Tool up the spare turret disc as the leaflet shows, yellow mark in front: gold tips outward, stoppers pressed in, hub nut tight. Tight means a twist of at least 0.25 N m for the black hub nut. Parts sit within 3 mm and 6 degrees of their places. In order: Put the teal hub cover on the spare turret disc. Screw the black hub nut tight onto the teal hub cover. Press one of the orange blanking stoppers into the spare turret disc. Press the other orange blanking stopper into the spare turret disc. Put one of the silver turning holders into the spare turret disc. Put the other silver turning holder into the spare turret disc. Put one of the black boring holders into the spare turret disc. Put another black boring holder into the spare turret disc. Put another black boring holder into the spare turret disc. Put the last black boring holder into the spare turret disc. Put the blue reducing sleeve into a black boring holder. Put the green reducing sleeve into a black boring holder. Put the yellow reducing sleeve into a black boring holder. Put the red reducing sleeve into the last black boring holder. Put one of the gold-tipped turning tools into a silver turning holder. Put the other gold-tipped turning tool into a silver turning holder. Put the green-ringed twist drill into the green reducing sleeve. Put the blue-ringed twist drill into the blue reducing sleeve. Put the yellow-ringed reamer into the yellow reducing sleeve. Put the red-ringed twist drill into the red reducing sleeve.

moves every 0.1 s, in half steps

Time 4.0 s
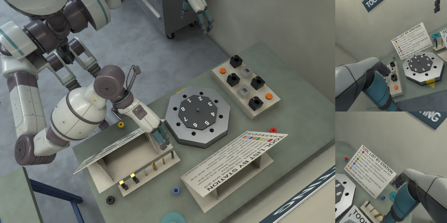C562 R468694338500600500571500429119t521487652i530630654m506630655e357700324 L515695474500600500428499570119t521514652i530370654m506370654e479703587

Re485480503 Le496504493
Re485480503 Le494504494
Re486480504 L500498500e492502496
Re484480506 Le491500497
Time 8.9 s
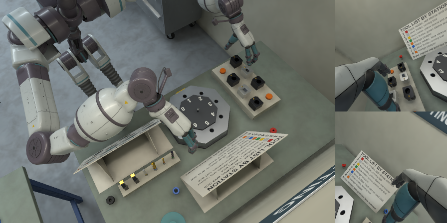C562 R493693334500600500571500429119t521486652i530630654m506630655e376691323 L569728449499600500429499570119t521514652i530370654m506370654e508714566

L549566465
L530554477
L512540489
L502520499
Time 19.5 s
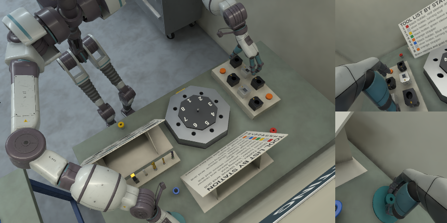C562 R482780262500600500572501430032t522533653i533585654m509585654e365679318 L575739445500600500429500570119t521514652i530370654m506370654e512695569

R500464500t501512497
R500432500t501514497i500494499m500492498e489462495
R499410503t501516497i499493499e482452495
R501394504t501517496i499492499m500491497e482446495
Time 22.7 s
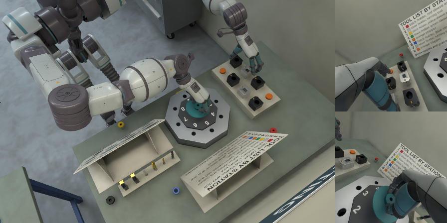C562 R516745393500600500572500430031t522533653i534584654m509585654e411653342 L575739445500600500429500570119t521514652i530370654m506370654e512694569

R505532511e517518510
R500518500
hold
hold
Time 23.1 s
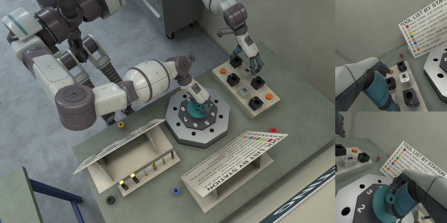C562 R517749394500600500572500430031t522533653i534584654m509585654e413655343 L575739445500600500429500570119t521514652i530370654m506370654e512694569

hold
hold
hold
hold
R498500501
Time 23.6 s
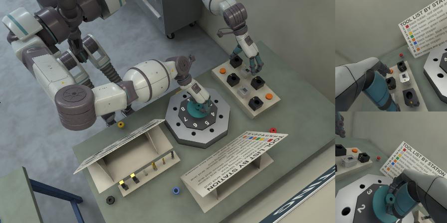C562 R517749394500600500572500430031t522533653i534584654m509585654e413655343 L575739445500600500429500570119t521514652i530370654m506370654e512694569

R497502502
R498504504
hold
R498506501
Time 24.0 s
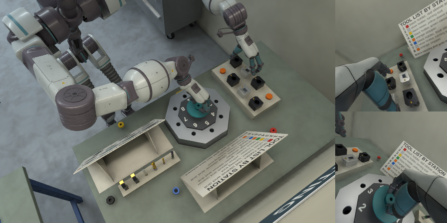C562 R516750395500600500572500430031t522533653i534584654m509585654e413656343 L575739445500600500429500570119t521514652i530370654m506370654e512694569

R498510501
R498518501
R500524500
R500534500
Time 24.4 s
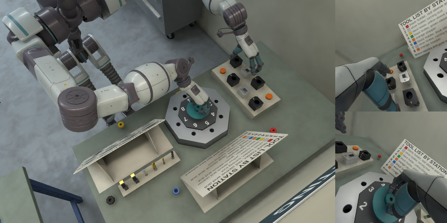C562 R516755395500600500572500430031t522533653i534584654m509585654e414658343 L575739445500600500429500570119t521514652i530370654m506370654e512694569

R500538500e508520504
R500532500e504514502
R500520500e504510502
hold
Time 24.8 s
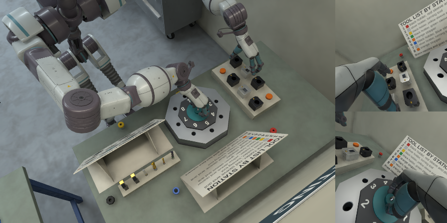C562 R516761395500600500572500430031t522533653i534584654m509585654e415662344 L575739445500600500429500570119t521514652i530370654m506370654e512694569

R500502500
R500502500
hold
R500504500t501513497i499494499m499493498
Rt500504499i500498499m500497499
Rt500499500i500501500m501500500
R500502500501500502500m501501500
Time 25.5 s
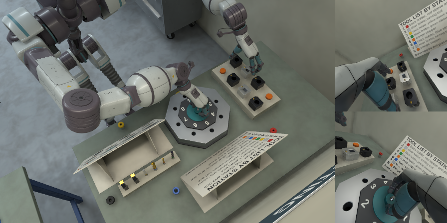C562 R516761395500600500572500430034t522531653i534585654m509586654e415662344 L575739445500600500429500570119t521514652i530370654m506370654e512694569

R500502500t500499500i500501500m500501500
Ri500501500m500501500
Rt500497500i500503500m500503500
Rt500492500i500506500m500506500
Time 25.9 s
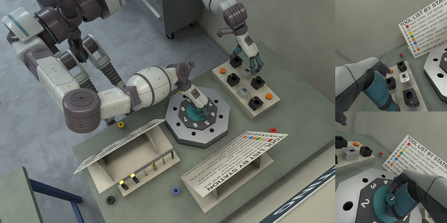C562 R516761395499600501572501430039t522529653i534588654m509589655e415662344 L575739445500600500429500570119t521514652i530370654m506370654e512694569

Rt500493500
Rt500496500i500502500m500502500
hold
R500498500t500502500i500499500m500498500
R500484500t500505500
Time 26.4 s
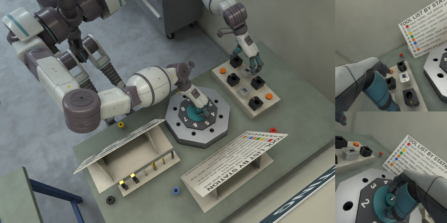C562 R516761395499600501572501430047t522524653i534591654m509592655e415662344 L575739445500600500429500570119t521514652i530370654m506370654e512694569

R499466498500498500500t500508499i499498500m500497499
R495454489500494500500t499500500i500499500m500499500e479466487
R486452476500488500500t500497500e466462477
R480464456500480500500e446470462
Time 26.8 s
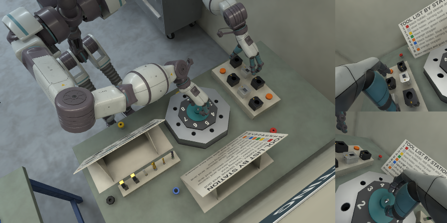C562 R515752393500600500575501434042t521527653i534590654m509590654e411656341 L575739445500600500429500570119t521514652i530370654m506370654e512694569

R473484441500472500500e432484452
R469492429502466499500e418490446
R466492424502462499500e411492447
R465492422502462499500e409492450
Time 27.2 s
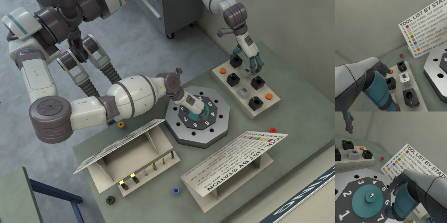C562 R509749379500600500588500453044t521526653i534590654m509590655e394653331 L575739445500600500429500570119t521514652i530370654m506370654e512694569

R465496422500462500500e414490459
R466492421500462500500e419490465
R466494424502462499500e422488470
R465496422503462501500
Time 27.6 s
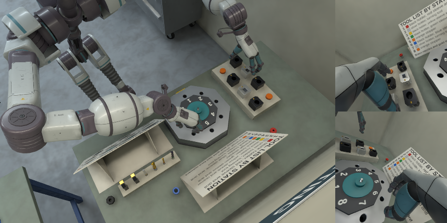C562 R501748363500600500598500480044t521526653i534590654m509590655e377651323 L575739445500600500429500570119t521514652i530370654m506370654e512694569

R465494422503462501500
R463494426502464499500
R461494427502464499500
R460494430500464500500
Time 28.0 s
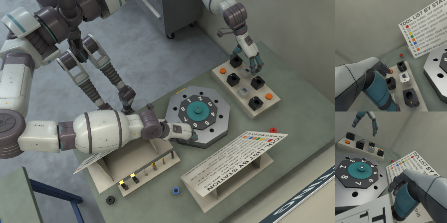C562 R493747347500600500600500508044t521526653i534590654m509590655e363651319 L575739445500600500429500570119t521514652i530370654m506370654e512694569

R458496434500464500500e444540482
R455496436501464502500e446548484
R453494437503462501500e449554486
R450494440503462501500e454550490
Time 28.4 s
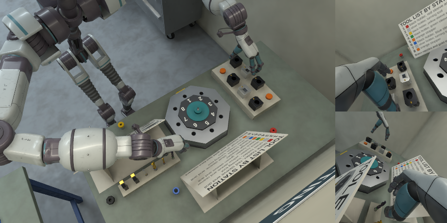C562 R484745333500600500594500534044t521526653i534590654m509590655e351660316 L575739445500600500429500570119t521514652i530370654m506370654e512694569

R447498442501462502500
R444496446501462502500
R443496447501462502500
R441496448499462503500e477518498
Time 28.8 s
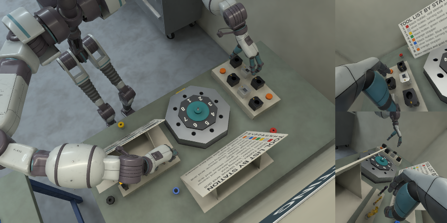C562 R472744322501600500581499559044t521526653i534590654m509590655e343669314 L575739445500600500429500570119t521514652i530370654m506370654e512694569

R438496450499462503500e484512498
R435494454499462503500e483506500
R434494455501462502500e487506499
R432494459501462502500e487506499
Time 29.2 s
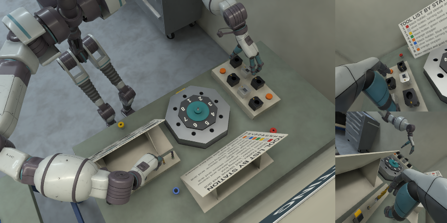C562 R458743311501600500561499579044t521526653i534590654m509590655e338671314 L575739445500600500429500570119t521514652i530370654m506370654e512694569

R428498461501462504500e484506501
R427496463499464506500e486500500
R425494464499462503500e486498500
R425496464499462503500e486498500
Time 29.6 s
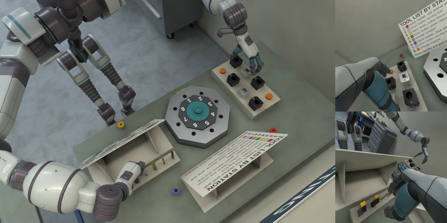C562 R442742303501600500537499593044t522526653i534590654m509590655e334672314 L575739445500600500429500570119t521514652i530370654m506370654e512694569

R425494464499462503500e490494499
R423498465501462504500
R426496465501462504500
R426506465498464504500
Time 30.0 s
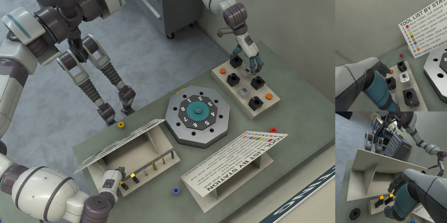C562 R426741296501600501509499600044t522526653i534590654m509590655e330672314 L575739445500600500429500570119t521514652i530370654m506370654e512694569

R429516466498464504500e484502501
R437540470498468504500e493506500
R449564474498474504500e502516499
R464580483501482504500e507526500
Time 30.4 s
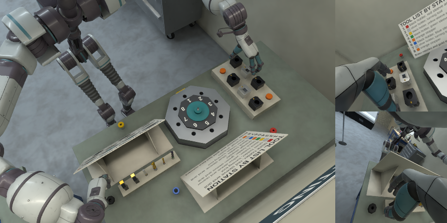C562 R413748289501600500486500599044t521526653i534590654m509590655e326673314 L575738445500600500429500570119t521514652i530370654m506370654e512694569

R479592490501490504500e514534500
R492590496498494501500e513534501
R499586498e516532502
R498568501498500501500
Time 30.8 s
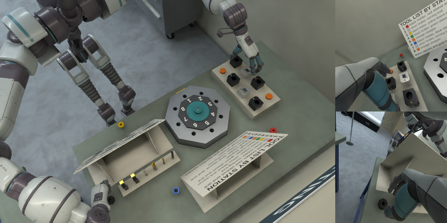C562 R410768288500600501481499598044t522526653i534590654m509590655e330681315 L575739445500600500429500570119t521514652i530370654m506370654e512694569

R500544500
R501522502
hold
R500500500
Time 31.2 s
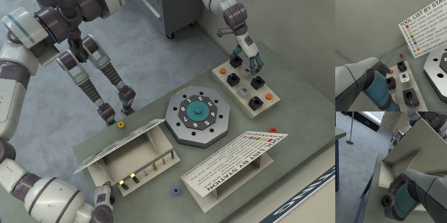C562 R410774288500600500481500598044t522526653i534590654m509590655e331684315 L575739445500600500429500570119t521514652i530370654m506370654e512694569

hold
hold
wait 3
R498504501500498500500
R498510501500494500500
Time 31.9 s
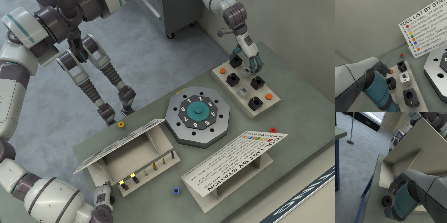C562 R410774288500600500480500598044t522526653i534590654m509590655e331684315 L575739445500600500429500570119t521514652i530370654m506370654e512694569

R497518502498492501500
R498524501499494503500
R497526499
R499522498
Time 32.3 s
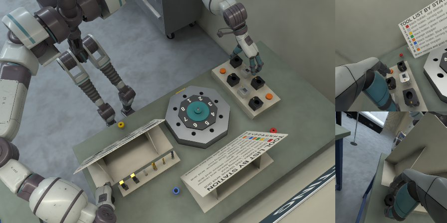C562 R409779288499600500477499597044t522526653i534590654m509590655e333686315 L575739445500600500429500570119t521514652i530370654m506370654e512694569

R500512500
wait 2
R500500500
Rt500502500i500499500m500498500
Rt500505500i500496500m500495500
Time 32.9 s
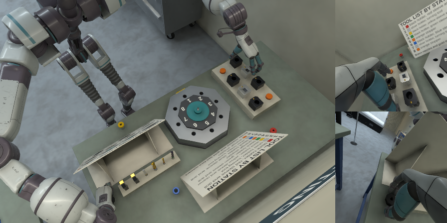C562 R409780288499600500477500597044t522526653i534590654m509590655e333687315 L575739445500600500429500570119t521514652i530370654m506370654e512694569

Rm500495500
Rt500504500i500496500m500495500
Rt500499500i500496500m500499500
Ri500496500
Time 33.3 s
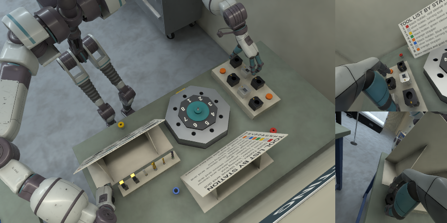C562 R409780288499600500477500597036t522529653i534585654m509585655e333687315 L575739445500600500429500570119t521514652i530370654m506370654e512694569

Ri500495500
Rt500505499i499500500m500498499
Rt501511498i499498499m499495498
Rt501510498
